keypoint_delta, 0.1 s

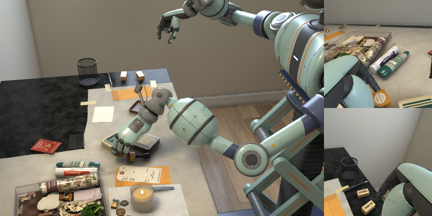R 4 619 1483, -31 91 -27, -76 -7 65, 22, tips 15 21 125, 15 73 126, 6 43 74, -10 40 66. L -143 784 988, -34 92 20, 56 3 83, 15, tips 15 -25 124, 15 -67 126, 6 -43 67, -10 -40 59. Camera 822, -1 54 84, 100 1 0

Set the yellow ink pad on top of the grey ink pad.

R500500500504501497497500503t500500500i500499500m500500500r500500499 L503465516493499490508500515t501489498i501511498m500500498r500500499
